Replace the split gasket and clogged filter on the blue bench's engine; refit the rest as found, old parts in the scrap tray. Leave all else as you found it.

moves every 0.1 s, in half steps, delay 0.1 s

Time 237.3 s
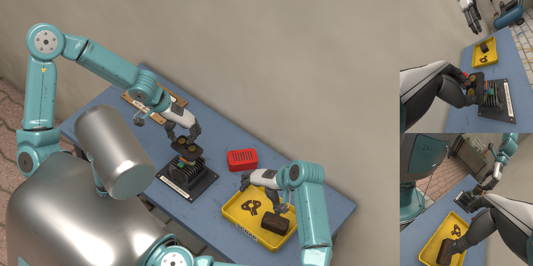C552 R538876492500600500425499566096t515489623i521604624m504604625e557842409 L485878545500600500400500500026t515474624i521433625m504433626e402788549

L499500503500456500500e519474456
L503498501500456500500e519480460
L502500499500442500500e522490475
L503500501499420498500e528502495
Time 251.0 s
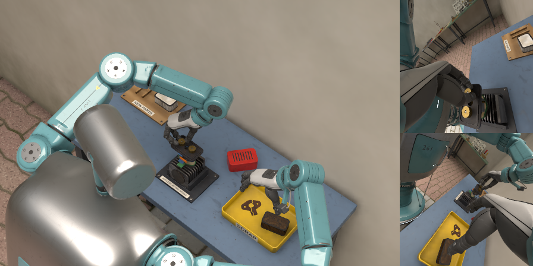C552 R538876492500600500425499566096t515489623i521604624m504604625e557841409 L485881547500600500599500484012t517470624i521444624m504441625e443823557

L501496497500496500500t499501500i500498500m500498500e501492494
L501492497500484500500t499502500i500497500m500497500e499492496
L501490497500472500500t499504500i500494500m500494500e499496498
L500492500500478500500t498505500i500491501m500494500e497496499
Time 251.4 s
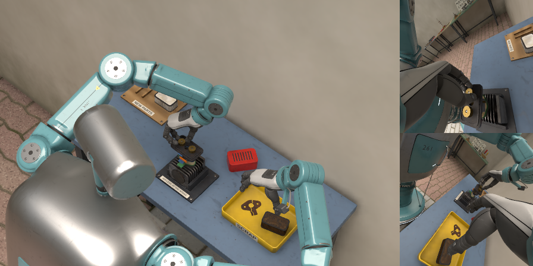C552 R538876492500600500425499566096t515489623i521604624m504604625e557841409 L485880546500600500600500492017t517472624i521441624m503438625e443822556

L500498500500490500500t499502500
L500500500t499500500m501498500
hold
hold
hold
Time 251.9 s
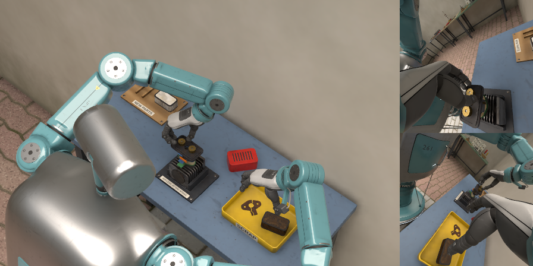C552 R538876492500600500425500566096t515489623i521604624m504604625e557841409 L485879546500600500600500500026t515474624i521433625m504433625e443821556

hold
L501500497
hold
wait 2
L498496501500454500500
